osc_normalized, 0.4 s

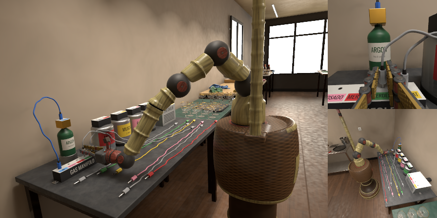R 764 411 847, 100 -1 1, -1 -100 0, 16. Base. Camera -141 1105 1265, 50 -84 -21, -87 -50 -6

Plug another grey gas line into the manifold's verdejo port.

[-0.017, -0.011, -0.114, -0.014, 0.055, -0.001, 1.00, 0.000, 0.000, 0.000]
